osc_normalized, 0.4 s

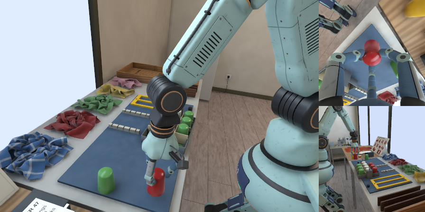R 338 195 911, 0 0 -100, 95 33 0, 38, tips 0 -27 146, 23 13 146, -23 14 146. Base. Camera 265 562 1331, 20 -86 -47, -96 -26 8

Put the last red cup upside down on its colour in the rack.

[0.131, -0.338, 0.392, 0.006, -0.006, 0.116, 0.68, 0.000, 0.000, 0.000, 0.000, 0.000, 0.000, 0.000, 0.000, 0.000, 0.000, 0.000, 0.000]
